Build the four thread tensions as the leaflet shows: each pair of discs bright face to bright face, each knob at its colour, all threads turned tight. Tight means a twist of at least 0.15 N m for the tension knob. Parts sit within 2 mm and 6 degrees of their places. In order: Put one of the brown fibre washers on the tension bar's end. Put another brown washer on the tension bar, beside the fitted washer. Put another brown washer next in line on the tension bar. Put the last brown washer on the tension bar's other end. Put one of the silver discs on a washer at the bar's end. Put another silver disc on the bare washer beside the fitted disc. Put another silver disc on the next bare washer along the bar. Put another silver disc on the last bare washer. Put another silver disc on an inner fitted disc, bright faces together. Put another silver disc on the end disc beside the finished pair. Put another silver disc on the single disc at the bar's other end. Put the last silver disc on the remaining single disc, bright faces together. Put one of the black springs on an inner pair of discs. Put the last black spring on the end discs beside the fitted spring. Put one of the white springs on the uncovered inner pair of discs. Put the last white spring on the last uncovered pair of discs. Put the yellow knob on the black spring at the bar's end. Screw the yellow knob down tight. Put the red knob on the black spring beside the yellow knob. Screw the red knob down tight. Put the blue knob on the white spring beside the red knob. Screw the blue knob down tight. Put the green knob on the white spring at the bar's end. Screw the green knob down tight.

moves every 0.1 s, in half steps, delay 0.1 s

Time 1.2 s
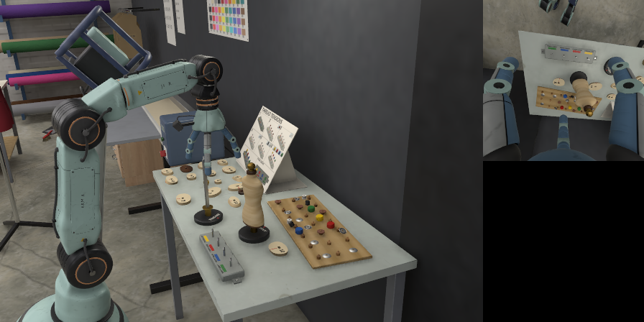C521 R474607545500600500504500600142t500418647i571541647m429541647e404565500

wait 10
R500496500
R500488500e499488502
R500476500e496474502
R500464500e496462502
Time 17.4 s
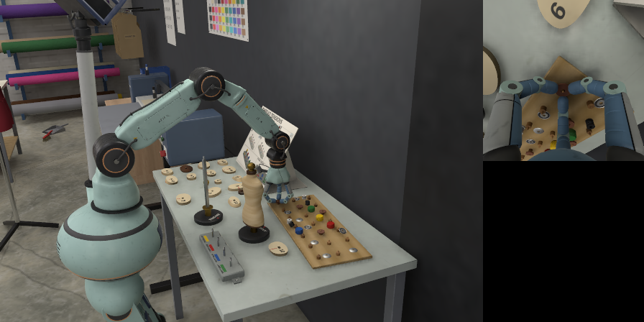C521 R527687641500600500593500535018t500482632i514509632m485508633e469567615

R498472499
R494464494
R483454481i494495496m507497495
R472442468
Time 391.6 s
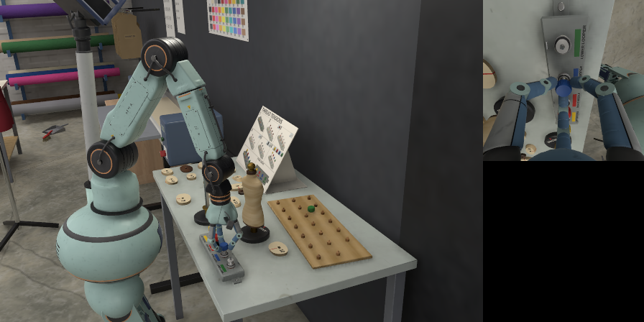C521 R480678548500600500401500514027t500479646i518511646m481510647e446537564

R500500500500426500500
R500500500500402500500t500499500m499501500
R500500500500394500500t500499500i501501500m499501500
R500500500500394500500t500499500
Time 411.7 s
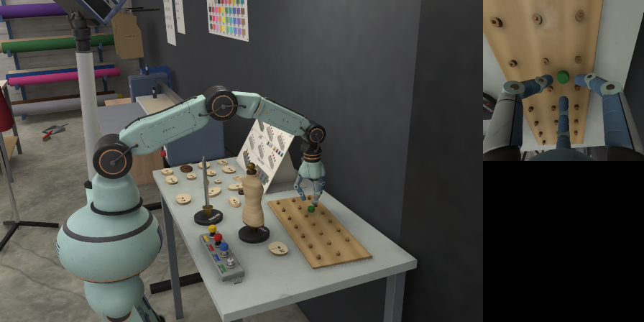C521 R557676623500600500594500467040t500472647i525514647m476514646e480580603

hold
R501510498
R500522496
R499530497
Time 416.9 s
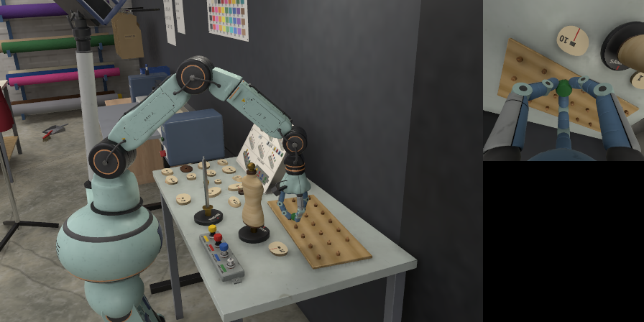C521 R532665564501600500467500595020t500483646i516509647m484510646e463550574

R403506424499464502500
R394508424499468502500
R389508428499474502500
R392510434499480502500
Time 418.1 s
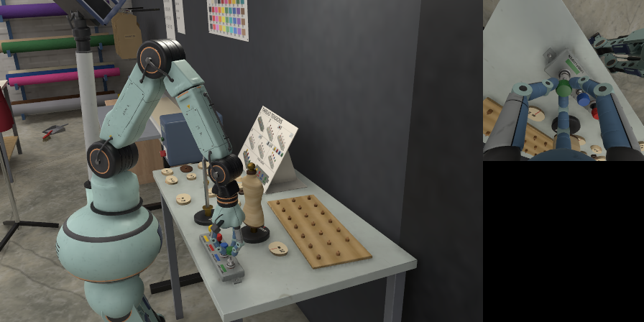C521 R485673533500600499437500578020t500483646i516509647m483509646e446538558

R500504500
R502504501
R502502501
hold
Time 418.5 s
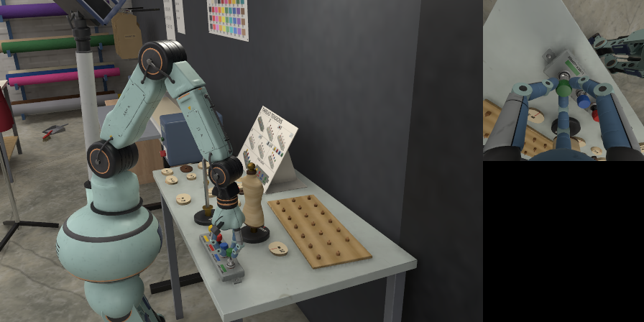C521 R485674534500600499437500578020t500483646i516509647m483509646e446538558

hold
R498504499
R498508499
R500508500
R500508500
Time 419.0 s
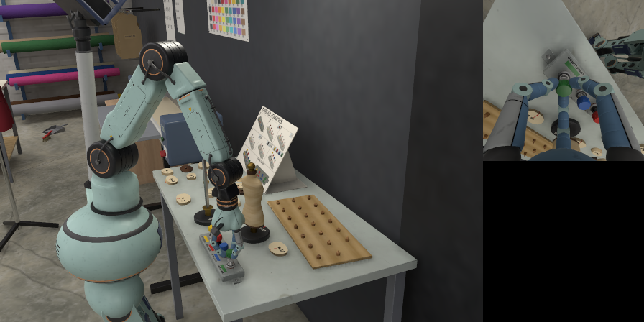C521 R485675533500600499437500578020t500483646i516509647m483509646e447539558

R500506500
R500506500
R500506500
R500506500
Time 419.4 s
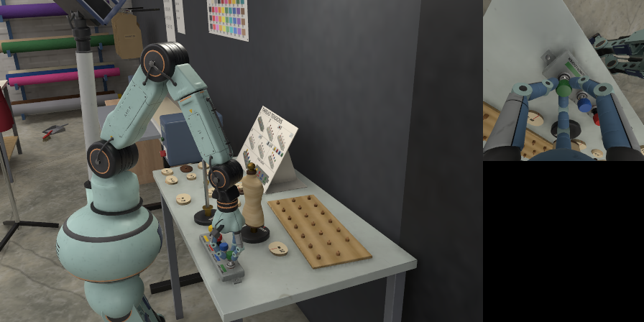C521 R485677533500600499437500578020t500483646i516509647m483509646e448540557

hold
R500500500501498498500i484490491m515492492
Ri485491492m514492493
R500500500500500500500
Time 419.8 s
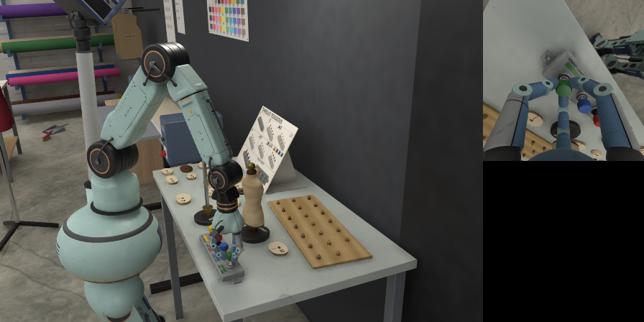C521 R485677534500600500436500577020t500483646i516510647m483510646e448540557

hold
hold
R500500500500546500500
R500500500500590500500
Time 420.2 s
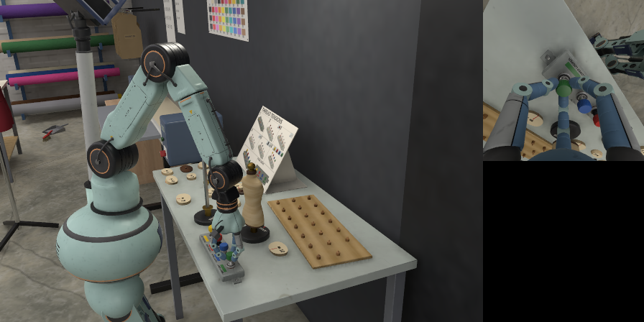C521 R485677534500600500448500585020t500483646i516509647m484510646e448540557

R498500499500606500500i484490491m514491492
R498500499500608500500t500513494i482489490m516490491
R500500500500608500500t500515493i480488488m518489490
R499500502500608500500t500516492i479488487m519488489
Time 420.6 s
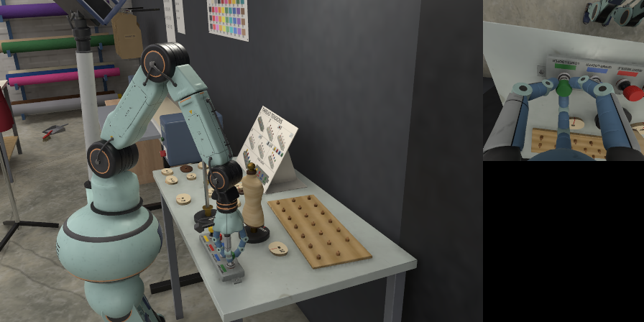C521 R485677534500600500525500597020t500483646i516509647m484510646e448540557

R499500502500610500500
R499500502500608500500
R499500502500606500500
R499500502500608500500
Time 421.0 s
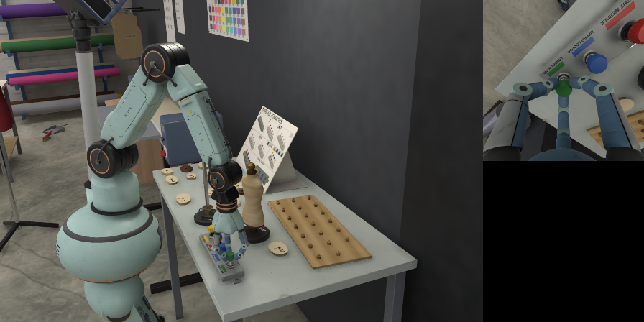C521 R485677534500600500592500539020t500483646i516509646m484510646e448540557

R499500502500608500500
R499500502500610500500
R499500502500610500500
R499500502500608500500
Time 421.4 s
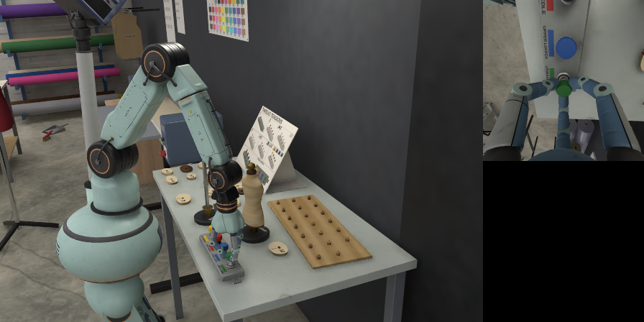C521 R485677534500600500595500468020t500483646i516509646m484510646e448540557

R501500503500608500500
R502500501500608500500
R502500501500608500500
R502500501500608500500
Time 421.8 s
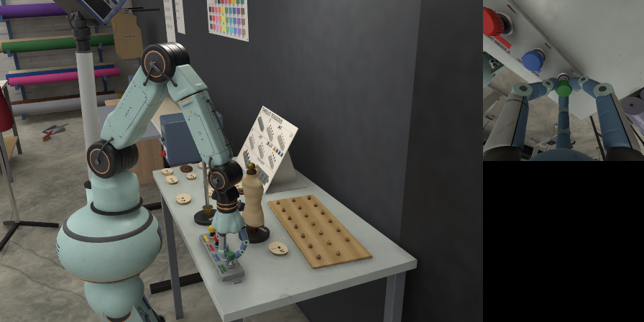C521 R485677534500600500533500406020t500483646i516509646m484510646e448540557

R502500501500610500500
R502500501500608500500
R502500501500610500500
R502500501500608500500
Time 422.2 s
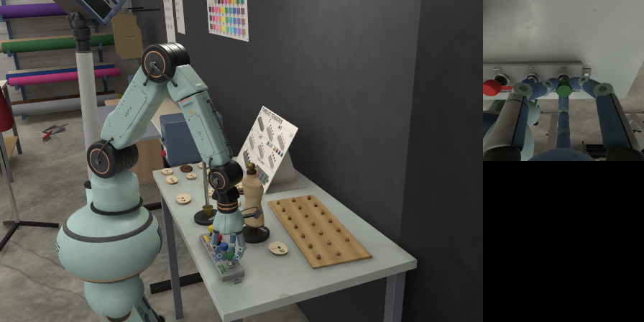C521 R485677534500600501453501412020t500483646i516509646m484510646e448540557

R500500500498608499500
R501498498497608501500
R501498498500608500500
R501496498500608500500
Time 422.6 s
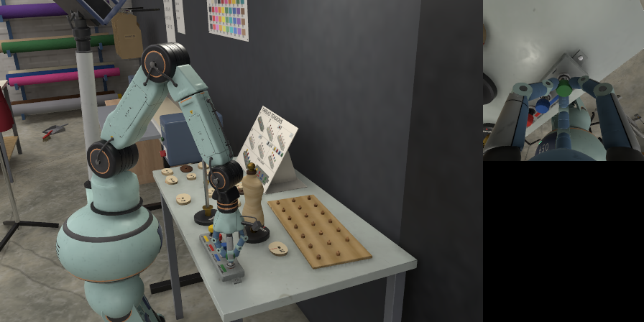C521 R485677534500600500406500465020t500483646i516509646m484510646e448540557

R500496500500606500500
R500496500500602500500
R500494500500562500500
R500496500500524500500
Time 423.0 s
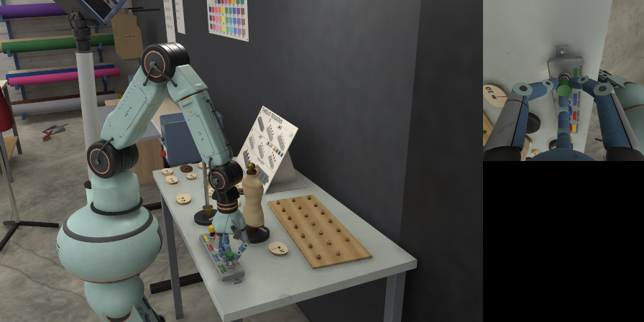C521 R485677534500600500405500531020t500483646i516509646m484510646e448540557

hold
hold
R500496500500498500500t500511495i483492492m514490492
R500496500500494500500t500504499i494497498m505497498
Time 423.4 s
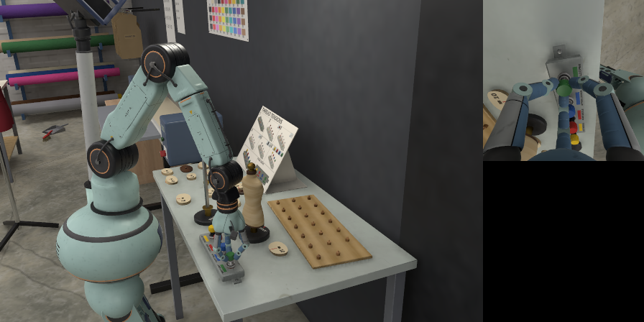C521 R485677534500600500405500532020t500483646i516509647m484510646e448540557

R500496500500490500500t500499500i501500500m499501500
R500496500500482500500t500497500i503501500m498502500
R500498500500448500500t500496499i504501499m497502499
R500500500500412500500
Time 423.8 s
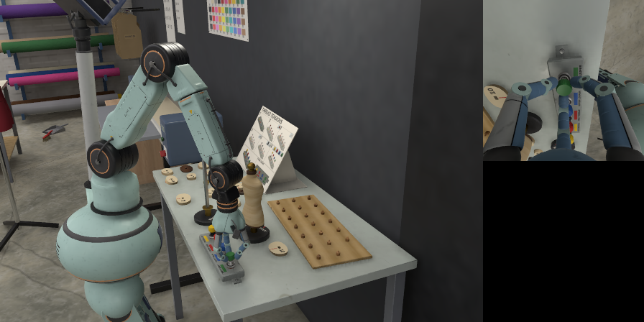C521 R485676534500600500400500502028t500479646i519511647m481512646e448540557

R500502500500394500500
R500502500500392500500t500498500i501501500
R499500502500394500500
R499500502500392500500m500500501
